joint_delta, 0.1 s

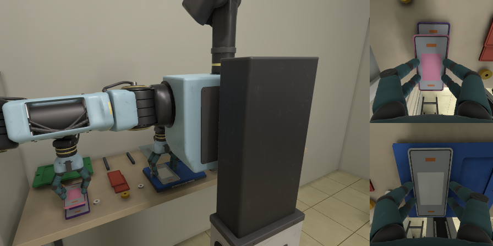R joints 73 3 -94 97 -107 87 3, 333 86 844, 0 0 -100, 5 -100 0, 66, tips 19 -41 131, 19 41 131, -19 41 131, -19 -40 131. L joints 82 106 -101 128 -100 74 -64, 302 424 862, 0 1 -100, 6 -100 -1, 43, tips 18 29 131, 19 -30 131, -19 -30 131, -19 29 131. Torso joints 683. Base. Camera -414 345 1267, 87 -42 -27, -44 -90 -1

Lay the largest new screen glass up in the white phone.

R531546534564534534507501t500500500i500500500m500501500r500499500 L505429532564504544631485t500489497i500515496m500515496r500484496 B500500500
